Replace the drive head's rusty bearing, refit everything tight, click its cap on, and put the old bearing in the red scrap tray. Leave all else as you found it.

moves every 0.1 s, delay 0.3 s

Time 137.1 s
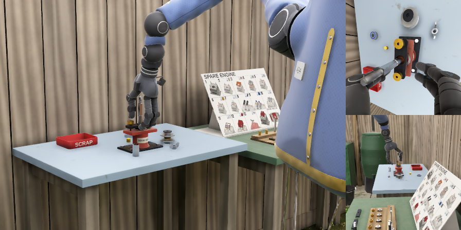C511 R471600752478594527561535429063t500456677i515541678m485542678e577460761

hold
hold
R501499499
hold
hold
R510499489
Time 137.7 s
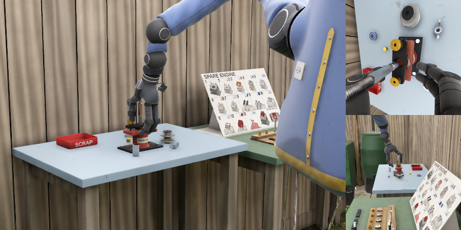C511 R471604753476593529560537429064t500456676i515542678m485542678e575463762

R515499481500500501500
R504498487
R488498497
R479499494
R478499484
R486498473t500503500
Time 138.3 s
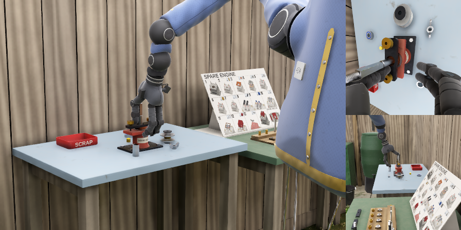C511 R474604748475593529560538429064t500456676i515542678m485542678e576462762

R496498473t500507500
R494498491t500509500
R490498515t500507500
R506499531t500501500
R528499534t500499500
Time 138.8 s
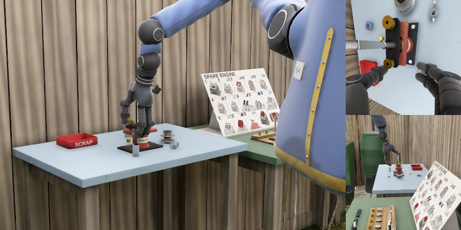C511 R466604740476593528560537429068t500452677i515542678m485542678e568470764

R534497513t500498500
R525497488
R504499486
R487500496
R478499493
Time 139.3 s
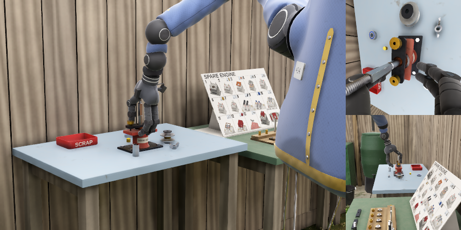C511 R472604751475593528560538429063t500457677i515542678m485543678e575461762

R479499483
R486498473t500502499e484522506
R496498473t500506499
R494498491t500509498
R490498514t500509499
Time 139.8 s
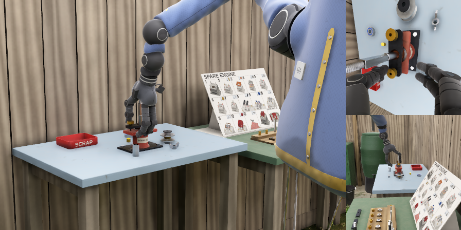C511 R468604746476593529559538428070t500450677i515542678m485543678e571466763

R505499531t500503500
R527499533t500499501
R533496512
R525496488
R504499487
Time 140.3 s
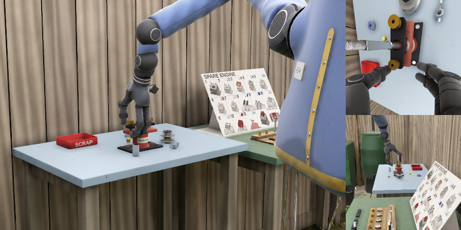C511 R465604747476593529560537429062t500458676i515542678m485543678e570468764

R486500496
R478500493
R479499483
R487498474
R496498473t500507499
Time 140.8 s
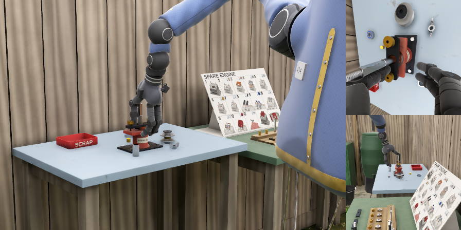C511 R472604748476593529559538429064t500456677i515542678m485543678e574463762

R496498489t500508499
R491498507t500508499
R490499513t500502500
R494500508t500499500
R497498502
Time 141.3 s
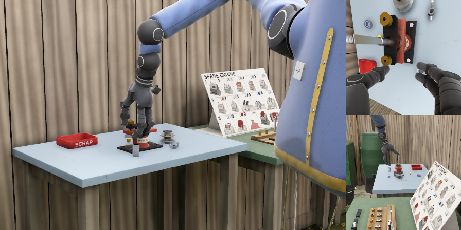C511 R465604740476593529560538429064t500456677i515542678m485543678e567470764

hold
R501498499
hold
hold
hold
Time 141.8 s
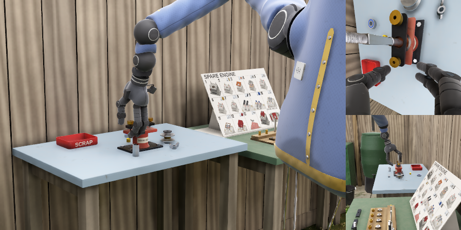C511 R462604744476593528560537429064t500457676i515542678m485543678e567471764

R501491505495504496500
R502483511490508492500
R501479514486511489500
R502480513484512488500t500504500i500496500m500496500
R501482513484512490500t500512500i500488500m500488500
R501486511486510492500i500488500m500488500
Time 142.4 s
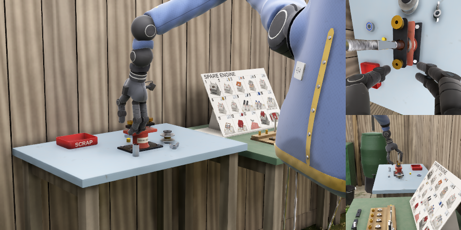C511 R462601747482596523557529423064t500456676i515542678m485543678e567470764

R502496507491507495500t500512500i500488500m500488500
R502506503495504497500t500501500i500499500m500499500
R502509501t500504499i500497499m500497499
R501507500t500501500i500499500m500499500
R501504499t500504500i500497500m500497500
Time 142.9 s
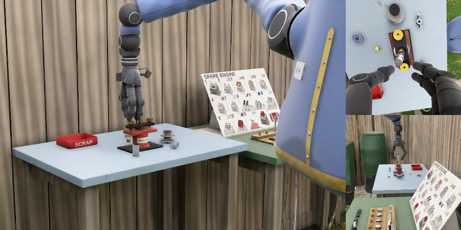C511 R463594752500600499544499410041t500468676i515531678m485531678e566472765

Rt500505499i500495499m500495499
Rt500500501i500500501m500499500
Rt500502500i500498500m500498500
R501499499t500501501i500498501m500498501
Rt500502499i500498499m500499500
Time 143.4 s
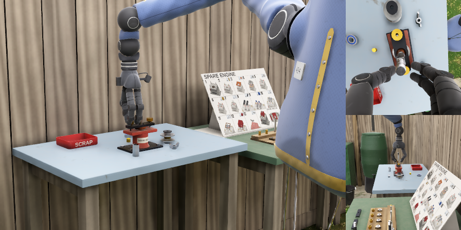C511 R463598753501600497543497410033t500472676i515528678m485528678e565474765

Rt500505499i500496499m500497499
Rt500500501i500499500m500499500
Rt500502501i500497501m500497501
Rt500503501i500497501m500497501
Rt500505500i500495500m500495500
Rt500506500i500494500m500494500
Rt500506500i500495500m500495500
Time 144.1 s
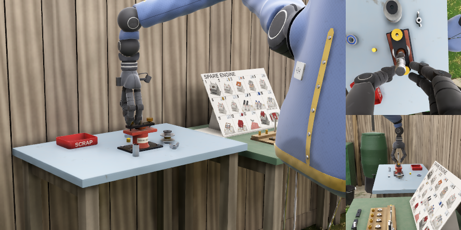C511 R463598753501600497543497410025t500476677i515523678m485524678e565475765

Rt500506500i500495500m500495500
Rt500501499i500499499m500499499
Rt500504498i500497499m500497499
Rt500507497i500495498m500495498
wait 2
Rm500495498
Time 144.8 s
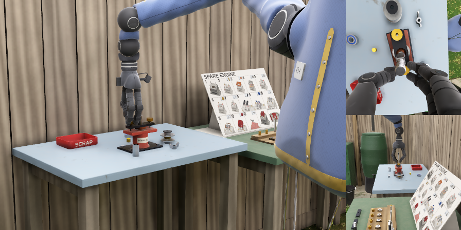C511 R463598753501600497543497410013t500482677i515517678m485518678e565475765

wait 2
R501498499500489500500e497505501
R501498499500478500500
R501497499500475500500
R501495499500478500500
R502489499500487500500
R504482498
R509482492
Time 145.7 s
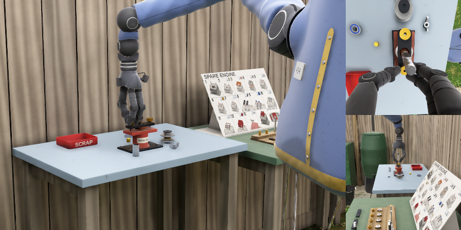C511 R463598752502600497563497423013t500482677i515518678m485517678e564474765

R515491484500501500500m500498500
R521506477500502500500t500502499i500498499m500498500
R521513477500503500500t500501502i500498501m500499502
R513508487m500498501
Rt500501502m500497501
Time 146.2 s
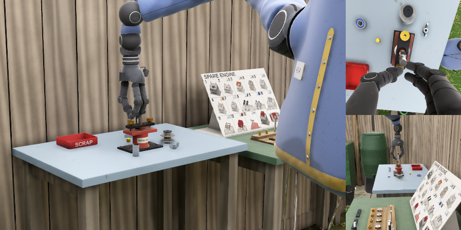C511 R466593749502600498571497430002t500488675i515513677m485513676e566469764

Rt500503500i500496500m500495500
R501496499500501500500i500496500
R500489500500502500500t500502500i500496500m500496500
R497484504500505500500t500502499i500499499m500499499
R491487510500512500500t500505498i500497499m500497499
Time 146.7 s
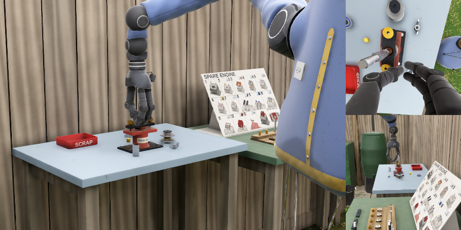C511 R471597743502600498570497428000t500490677i515511678m485510678e569469764

R486493516500518500500i500498499
R484497519500519500500t500497500i500504500m500503500
R486501517500516500500t500486501i500512501m500512501e488503499
R493509509500509500500t500481501i500516501m500517500e488497497
R498514503e491501499
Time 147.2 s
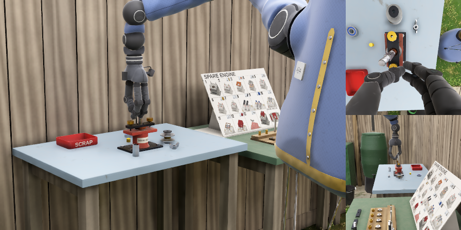C511 R468592748502600498557497418000t500494676i515508677m485507678e568469764

R501512499i500508500
R501508499
R501504500
hold
R502499499
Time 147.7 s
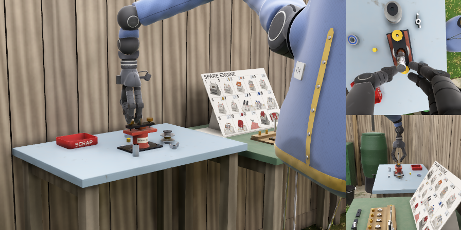C511 R463597752502600497543496410026t500475677i515523678m485523678e563470763

hold
hold
Rt500502500i500499500m500499500
R501499499t500505500i500495500m500496500
hold
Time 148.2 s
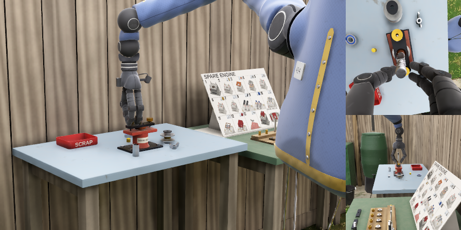C511 R464599753502600497543496410028t500474677i515524678m485524678e563471764

Rt500505500i500495500m500496500
Rt500505500i500495500m500496500
Rt500505500i500495500m500496500
Rt500501500i500495500m500496500
Ri500495500m500501500
Rt500504498i500498499m500498499
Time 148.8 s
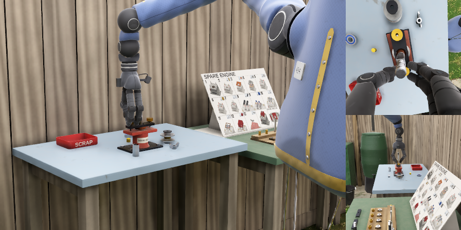C511 R464599753502600497543496410016t500481677i515519678m485520678e563471764

Rt500510497i500496498m500494498
Rt500512496i500494497m500492497
Rt500509497i500495498m500494498
Ri500494498m500494498
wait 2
R501498499500498500500
R501498499500492500500
R501498499500486501500
R501498498500483501500
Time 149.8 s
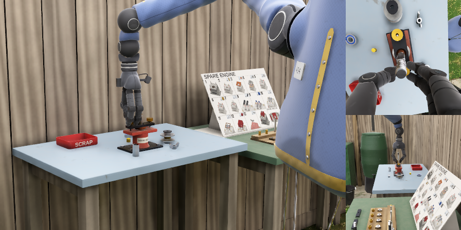C511 R463599753502600497543496410012t500483677i515516678m485519678e563471764

R501498498500482500500t500510496i500493497m500493498
R501498499500482500500t500511496i500492497m500493498
R501498499500482500500t500512495i500491496
R501497498500482500500m500492497
R502498498501482500500m500493497
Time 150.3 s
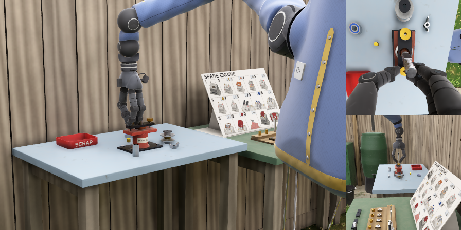C511 R463599752502600497564497423012t500482677i515516678m485518678e562469763

R502498499501482500500i500489496m500494498
R502497500500482500500
R502497500500482500500
R502496499500485500500
R502495499500491500500
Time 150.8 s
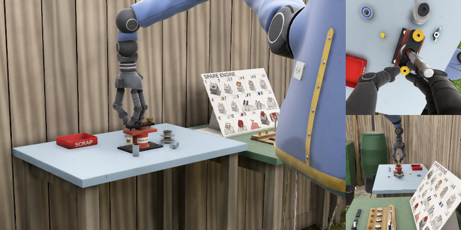C511 R463599752503600499585497447012t500482677i515517678m485516677e560467762

R502494500
R502492500
R502498499
R501502499
hold
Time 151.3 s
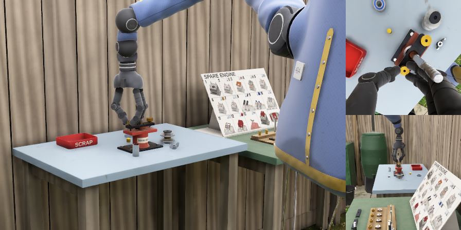C511 R463599752503600499594497467011t500482677i515516678m485516677e560465761

hold
hold
hold
Rt500507497i500495498m500496498
Rt500501500i500499500m500499500
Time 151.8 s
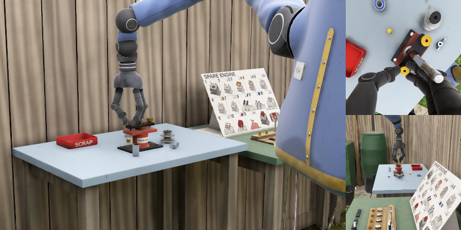C511 R463599752503600499594497467011t500483676i515516678m485517678e559465761

Rt500499500i500501500m500501500
Rt500498500i500503500m500503500
Rt500497500i500504500m500504500
Rt500494499i500507500m500507500
Rt500494499i500506500
Rt500496500m500503500
Rm500501500
Ri500501500
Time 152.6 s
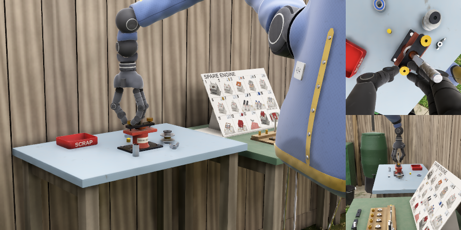C511 R463599752503600499594497467020t500478677i515520678m485521678e559465761

R502495499500504500500
R502488500500512500500
R501483500500521500500
R501483499500527501500
R502487499500529500500
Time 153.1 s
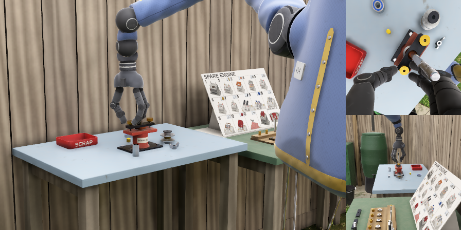C511 R463598752503600499592496462028t500474677i515524678m485524678e560465761

R502492500500529500500
R501499500500528500500
R502508499500526500500
R502514499500520500500
R502513499500510500500
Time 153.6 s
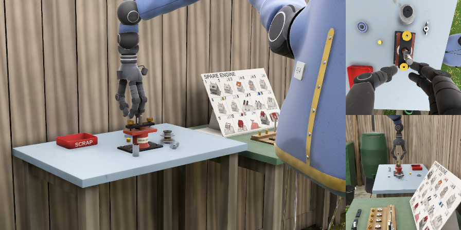C511 R463592752502600498562497422028t500474677i515524678m485524678e564465762

R501508499
R501504499
R502501499
hold
hold
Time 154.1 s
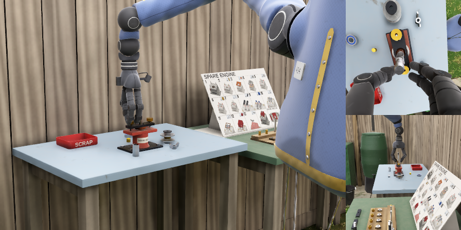C511 R463598752502600497542497409028t500474677i515524678m485524678e564470764

hold
Rt500503500i500498500m500498500
Rt500505500i500495500m500496500
Rt500505500m500496500
Rt500505500i500495500m500496500
Rt500505500i500495500m500496500
Rt500501500i500495500m500496500
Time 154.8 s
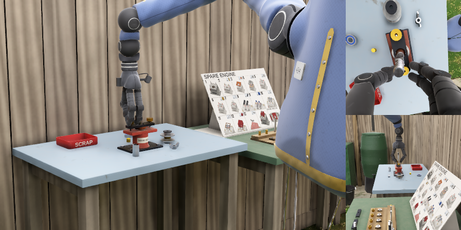C511 R464599752502600497543497410024t500476677i515523678m485523678e564471764

R501499499i500495500m500496500
R501499499i500495500m500501500
Rt500504499i500499500m500499500
Rt500509497i500497498m500496498
Rt500511496i500495497m500494498
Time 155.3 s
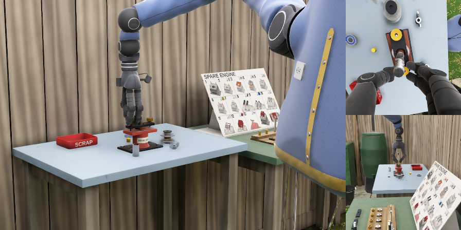C511 R464599752501600497543497410015t500479677i515515678m485518678e564471764

Rt500509497m500494498
Ri500494498m500494498
Rt500509497
hold
Ri500494498m500493498
R501498499500494500500
R501498499500487500500i500493498
R501498499500483500500t500510496
R501498498500481501500t500511496i500492497
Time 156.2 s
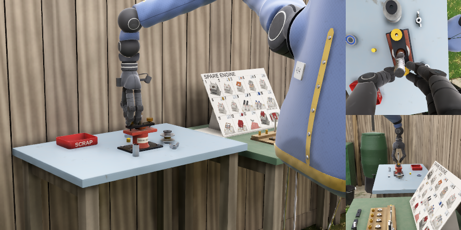C511 R463599752501600497543497410012t500482677i515515678m485517678e563471764

R501498498500481501500t500512495i500491496m500493497
R501498499500482500500
R501498499500481500500m500494498
R502498499500481500500i500489496m500495498
R503497499500481500500
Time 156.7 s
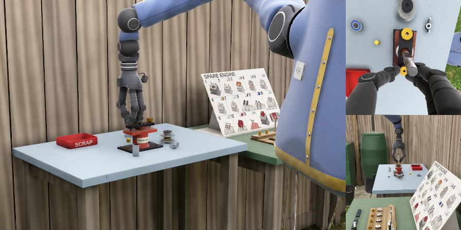C511 R463599752502600497567497426012t500482677i515516678m485515677e562469763

R503497500500481500500
R502498500500506500500i500487495m500498499
hold
hold
R502498500
